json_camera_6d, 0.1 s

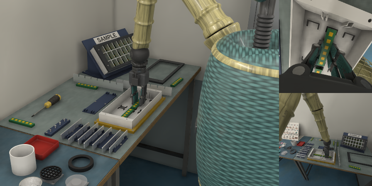R -4 33 1750, -2 90 43, 91 19 -36, 23. Base. Camera 790, 2 -91 -42
{"arm": {"position": [-0.004, 0.033, 1.750], "rotation": [0.408, -0.383, 0.829, 0.913, 0.191, -0.361], "gripper": 0.023}, "base": [0.000, 0.000, 0.000]}

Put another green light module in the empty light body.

{"arm": {"position": [-0.003, 0.034, 1.750], "rotation": [0.408, -0.387, 0.827, 0.913, 0.186, -0.364], "gripper": 0.038}, "base": [0.000, 0.000, 0.000]}
